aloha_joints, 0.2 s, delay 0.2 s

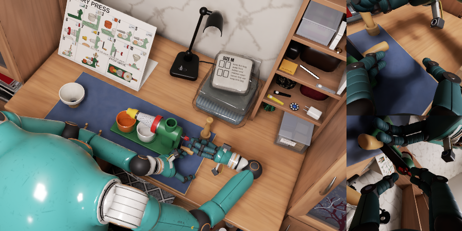R joints 36 39 14 65 122 -106 -139, 462 -288 133, -1 100 0, -78 0 62, 24, tips 0 -21 145, 12 20 147, -12 20 147. L joints 63 -7 -69 84 -6 -66 146, 402 -298 46, 62 -54 -57, -66 -75 0, 80, tips 0 49 145, 12 -48 147, -12 -48 147. Torso joints 436. Base. Camera -270 -451 1442, 51 18 -84, 45 -89 8
[1.104, -0.115, -1.209, 1.474, -0.100, -1.157, 2.557, 0.63, 0.000, 0.049, 0.145, 0.012, -0.048, 0.147, -0.012, -0.048, 0.147, 0.627, 0.676, 0.245, 1.127, 2.123, -1.851, -2.424, 0.19, 0.000, -0.021, 0.145, 0.012, 0.020, 0.147, -0.012, 0.020, 0.147, 0.436, 0.000, 0.000, 0.000]

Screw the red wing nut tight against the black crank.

[1.104, -0.115, -1.209, 1.475, -0.101, -1.158, 2.556, 0.64, 0.000, 0.050, 0.145, 0.012, -0.048, 0.147, -0.012, -0.048, 0.147, 0.646, 0.580, 0.375, 1.163, 2.000, -1.914, -2.990, 0.19, 0.000, -0.020, 0.145, 0.012, 0.021, 0.147, -0.012, 0.020, 0.147, 0.436, 0.000, 0.000, 0.000]
